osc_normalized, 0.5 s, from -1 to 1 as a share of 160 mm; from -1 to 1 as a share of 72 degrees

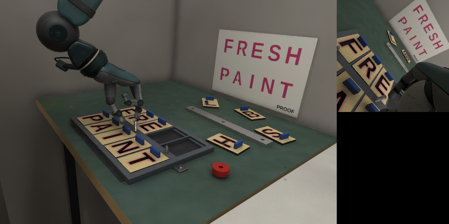R 214 -259 57, -8 -23 -97, 70 -71 11, 12, tips 16 28 124, 15 66 125, 7 44 67. Base. Camera -320 -415 285, 93 11 -36, 14 -99 5

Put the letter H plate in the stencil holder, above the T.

[0.089, -0.460, -0.005, 0.076, -0.097, -0.197, 0.70, 0.001, -0.006, 0.000, 0.004, 0.003, -0.002, 0.000, 0.002, 0.024, 0.000, 0.000, 0.000]
